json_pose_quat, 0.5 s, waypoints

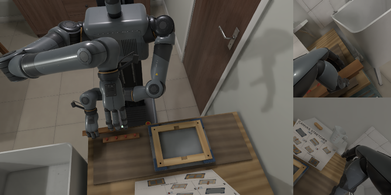R 505 4 490, 0 0 -100, 100 0 0, 96, tips 17 -13 122, 29 106 123, 6 107 125, -18 107 121. L 399 -217 77, 1 -7 -100, -100 -4 -1, 24, tips 17 -26 123, 25 -66 125, 6 -66 124, -14 -66 121. Base. Camera 808 78 1065, -52 3 -85, 10 99 -3
{"right": {"position": [0.505, 0.004, 0.490], "rotation": [0.000, -0.707, -0.707, 0.000], "gripper": 0.096, "thumb": [0.017, -0.013, 0.122], "index": [0.029, 0.106, 0.123], "middle": [0.006, 0.107, 0.125], "ring": [-0.018, 0.107, 0.121]}, "left": {"position": [0.399, -0.217, 0.077], "rotation": [0.021, 0.721, -0.692, 0.029], "gripper": 0.024, "thumb": [0.017, -0.026, 0.123], "index": [0.025, -0.066, 0.125], "middle": [0.006, -0.066, 0.124], "ring": [-0.014, -0.066, 0.121]}, "base": [0.000, 0.000, 0.000]}

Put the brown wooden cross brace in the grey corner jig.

{"left": {"position": [0.423, -0.049, 0.105], "rotation": [0.044, 0.506, -0.862, 0.002], "gripper": 0.009, "thumb": [0.021, -0.063, 0.108], "index": [0.023, -0.045, 0.117], "middle": [0.006, -0.055, 0.120], "ring": [-0.014, -0.060, 0.119]}}
